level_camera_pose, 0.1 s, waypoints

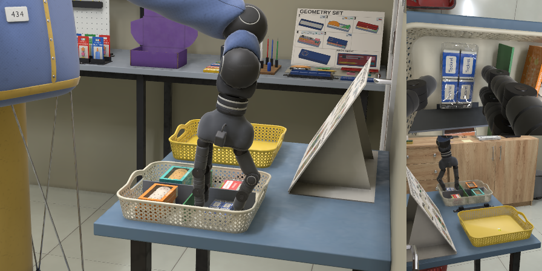R 29 473 1291, -17 98 6, -95 -18 25, 54, tips 0 -58 177, 15 19 190, -15 18 191. Base. Camera 532, 1 26 96, 100 -2 0
R507618573483598506405482525054t500500500i500500500m500500500 B500500500

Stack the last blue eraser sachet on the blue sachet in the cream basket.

R505613573482598505405481524053
